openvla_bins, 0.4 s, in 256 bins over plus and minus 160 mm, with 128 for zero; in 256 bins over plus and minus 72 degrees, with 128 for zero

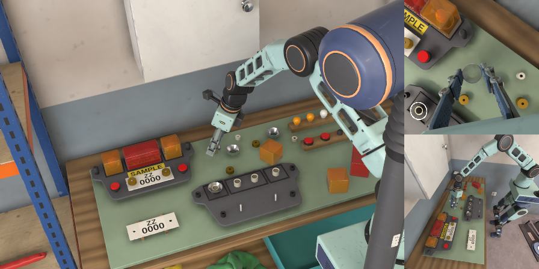R 39 32 1681, -24 64 73, 36 -64 68, 42. Base. Camera 1187, -8 -76 -64

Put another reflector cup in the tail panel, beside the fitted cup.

159 157 64 126 109 112 74 128 128 128
